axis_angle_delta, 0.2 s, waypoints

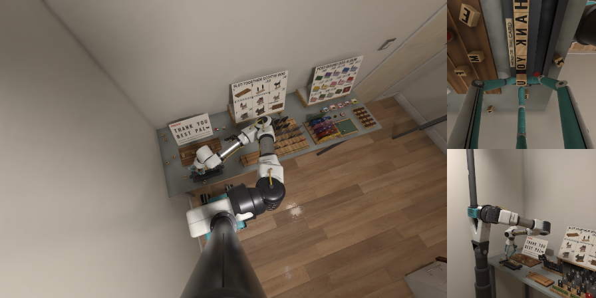R 332 93 62, 0 35 -94, -87 47 18, 20, tips 0 -19 199, 16 9 199, -10 6 197. Base. Camera 30 -23 1144, 34 -11 -93, -31 -95 0

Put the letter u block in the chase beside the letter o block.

position: 0.0 0.0 -0.8; rotation: 0.12 0.11 -0.99 0.5; gripper: 0.5; thumb: 0.0 0.4 -0.1; index: -0.5 -0.7 -0.2; middle: 0.0 0.0 0.0
base: 0.0 0.0 0.0
